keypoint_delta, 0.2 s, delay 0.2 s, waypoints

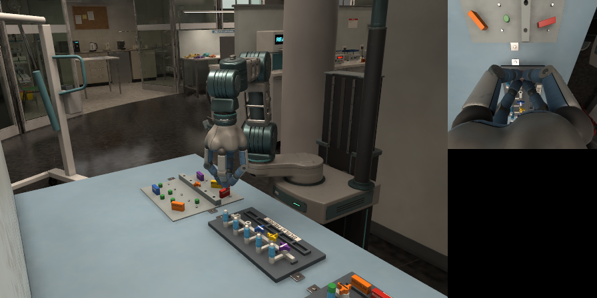R -3 391 891, 0 100 0, 98 0 -22, 8, tips 0 -14 157, 13 0 156, 0 13 157, -14 0 157. Base. Camera 502, -1 32 95, 100 3 0

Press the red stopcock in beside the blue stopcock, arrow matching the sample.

R544511419508500499493499502t500511494i485500491m500484490r518500490 B500500500
